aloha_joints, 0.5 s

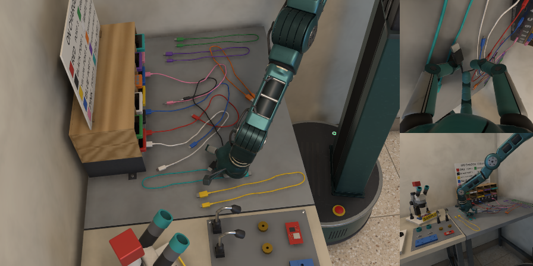R joints -67 45 16 -16 -57 144, 356 353 31, 42 -60 -68, 11 -71 70, 19, tips 0 -18 153, 15 9 152, -15 9 152. Torso joints 736. Base. Camera 245 1081 1058, 13 -61 -78, -99 -14 -6
[-1.172, 0.789, 0.275, -0.285, -0.988, 2.509, 0.13, 0.000, -0.018, 0.153, 0.015, 0.009, 0.152, -0.015, 0.009, 0.152, 0.736, 0.000, 0.000, 0.000]

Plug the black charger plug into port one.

[-1.150, 0.638, 0.617, -0.207, -1.131, 2.387, 0.13, 0.000, -0.018, 0.153, 0.015, 0.009, 0.152, -0.015, 0.009, 0.152, 0.735, 0.000, 0.000, 0.000]
